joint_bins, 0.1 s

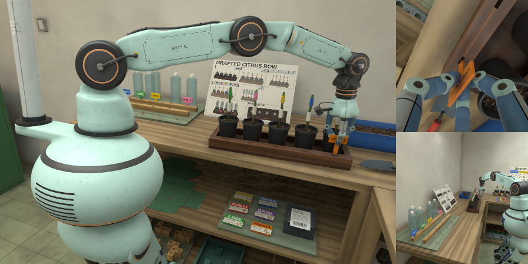R joints 59 71 35 5 67 -63, 365 -622 100, 3 -7 -100, 100 6 3, 0, tips 0 -10 146, 5 4 145, -5 5 146. Torso joints 306. Base. Camera -594 -481 474, 86 33 -39, 36 -93 2

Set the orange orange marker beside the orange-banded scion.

128 129 126 128 128 128 28 128 128 128 128 128 128 128 128 128 128 128 128 128
